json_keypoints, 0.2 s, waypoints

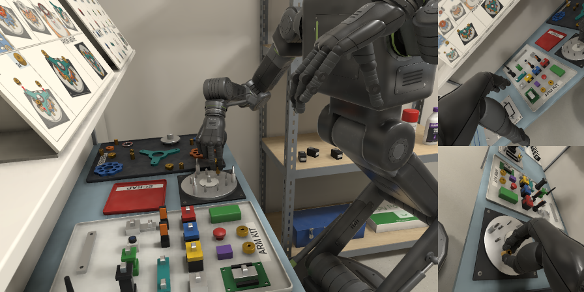R 338 -152 777, 0 0 -100, 57 82 0, 5, tips 16 36 125, 24 54 126, 7 57 125, -10 43 56, -22 42 51. L 302 262 1053, -1 0 -100, -91 41 1, 96, tips 15 12 123, 21 -106 124, 4 -106 125, -13 -107 122, -28 -104 102. Base. Camera 648 648 1185, -34 -86 -38, -92 38 -4
{"right": {"points": [337.8, -152.2, 897.3, 331.0, -162.1, 777.3, 345.1, -141.8, 777.3], "thumb": [15.9, 35.6, 124.5], "index": [23.9, 54.0, 125.6], "middle": [6.5, 56.6, 125.3], "ring": [-9.8, 42.6, 55.8], "little": [-22.0, 41.5, 50.7]}, "left": {"points": [302.4, 262.1, 1172.7, 248.7, 286.0, 1053.1, 354.6, 238.7, 1052.3], "thumb": [15.0, 12.0, 123.1], "index": [21.1, -105.7, 124.2], "middle": [4.0, -106.2, 125.3], "ring": [-12.5, -106.9, 121.5], "little": [-28.1, -104.4, 102.2]}, "base": [0.0, 0.0, 0.000]}

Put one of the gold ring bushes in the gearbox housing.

{"right": {"points": [338.1, -151.4, 892.0, 332.8, -159.3, 772.0, 344.2, -142.9, 772.0], "thumb": [16.6, 47.2, 120.4], "index": [22.0, 48.4, 123.5], "middle": [6.1, 49.9, 122.4], "ring": [-9.9, 42.1, 56.0], "little": [-21.7, 41.5, 50.7]}, "left": {"points": [302.6, 262.1, 1172.6, 248.7, 286.1, 1053.1, 354.7, 238.8, 1052.2]}}
